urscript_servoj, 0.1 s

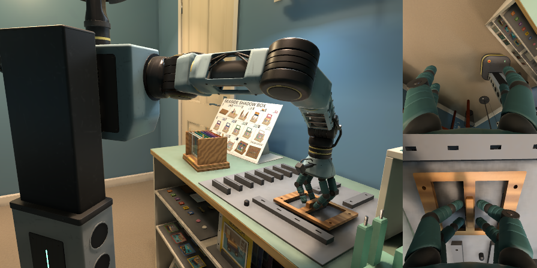R joints 77 117 -104 104 90 -63 -66, 228 -587 860, 0 0 -100, 62 78 0, 23, tips 19 -19 131, 19 19 131, -19 19 131, -19 -19 131. L joints -3 104 21 106 109 -103 111, 385 421 1133, 0 0 -100, 0 -100 0, 112, tips 19 66 131, 19 -66 131, -19 -66 131, -19 66 131. Torso joints 713. Base. Camera -537 -507 1203, 92 33 -21, 34 -94 2
servoj([1.3408, 2.0428, -1.8205, 1.8113, 1.5628, -1.1063, -1.1434]) # right
rq_move(203) # right
set_thumb([0.019, -0.019, 0.131]) # right
set_index([0.019, 0.019, 0.131]) # right
set_middle([-0.019, 0.019, 0.131]) # right
set_ring([-0.019, -0.019, 0.131]) # right
servoj([-0.0454, 1.8072, 0.3682, 1.8452, 1.8948, -1.8057, 1.9328]) # left
rq_move(0) # left
set_thumb([0.019, 0.066, 0.131]) # left
set_index([0.019, -0.066, 0.131]) # left
set_middle([-0.019, -0.066, 0.131]) # left
set_ring([-0.019, 0.066, 0.131]) # left
set_torso([0.713])
set_base([0.000, 0.000, 0.0000])

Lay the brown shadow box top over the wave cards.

rq_move(224) # right
set_thumb([0.019, -0.014, 0.131]) # right
set_index([0.019, 0.014, 0.131]) # right
set_middle([-0.019, 0.015, 0.131]) # right
set_ring([-0.019, -0.013, 0.131]) # right
set_base([0.000, 0.000, 0.0002])
